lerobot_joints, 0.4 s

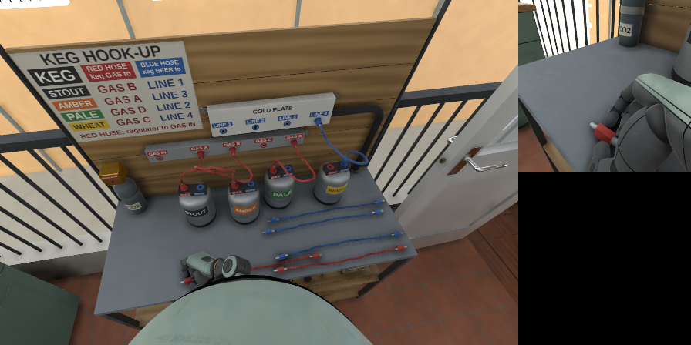R joints -8 -11 89 49 -60 -32, 387 227 -1, -29 47 -83, 84 54 1, 14, tips 23 33 129, 23 80 130, 7 52 90, -14 48 79. Torso joints 699. Base. Camera 104 -7 953, 63 -5 -78, -9 -100 0
{"j1.pos": -8.2, "j2.pos": -11.3, "j3.pos": 89.1, "j4.pos": 48.9, "j5.pos": -59.8, "j6.pos": -31.8, "grip.pos": 12, "thumb_x.pos": 22.5, "thumb_y.pos": 33.4, "thumb_z.pos": 128.5, "index_x.pos": 23.4, "index_y.pos": 79.7, "index_z.pos": 130.3, "middle_x.pos": 7.4, "middle_y.pos": 52.4, "middle_z.pos": 89.8, "ring_x.pos": -13.8, "ring_y.pos": 48.2, "ring_z.pos": 79.1, "t1.pos": 698.7, "forward.pos": 0.0, "left.pos": 0.0, "turn_left.pos": 0.0}

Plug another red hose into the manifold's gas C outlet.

{"j1.pos": -8.2, "j2.pos": -11.0, "j3.pos": 88.2, "j4.pos": 49.1, "j5.pos": -59.8, "j6.pos": -31.9, "grip.pos": 6, "thumb_x.pos": 21.6, "thumb_y.pos": 37.4, "thumb_z.pos": 128.5, "index_x.pos": 23.4, "index_y.pos": 74.7, "index_z.pos": 130.3, "middle_x.pos": 7.4, "middle_y.pos": 52.5, "middle_z.pos": 90.0, "ring_x.pos": -13.7, "ring_y.pos": 48.3, "ring_z.pos": 78.8, "t1.pos": 698.2, "forward.pos": 0.0, "left.pos": 0.0, "turn_left.pos": 0.0}
